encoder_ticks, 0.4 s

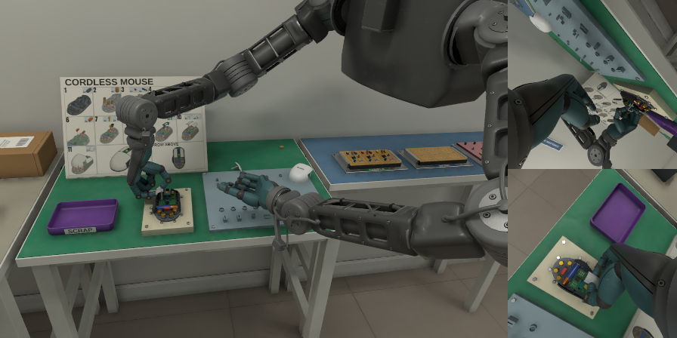R joints 43 25 -46 69 47 -91 42, 552 -192 43, -60 16 -78, 76 -18 -62, 8, tips 17 30 106, 18 61 108, 7 43 70, -10 41 63. L joints 48 42 -97 105 44 15 -105, 429 -53 116, 76 -64 8, 59 74 33, 3, tips 15 -34 124, 16 -60 126, 7 -44 74, -10 -40 66. Torso joints 424. Base. Camera 710 618 587, -40 -77 -50, -90 44 5
2541,2330,1521,2838,2580,1016,2521,8,17,30,106,18,61,108,7,43,70,-10,41,63,2588,2525,942,3240,2546,2223,852,3,15,-34,124,16,-60,126,7,-44,74,-10,-40,66,424,0,0,2048

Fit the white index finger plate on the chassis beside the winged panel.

2539,2329,1521,2833,2578,1021,2519,7,17,30,106,18,61,108,7,43,70,-10,41,64,2589,2525,942,3240,2546,2223,852,3,15,-34,124,15,-59,126,7,-44,74,-10,-40,66,424,0,0,2048
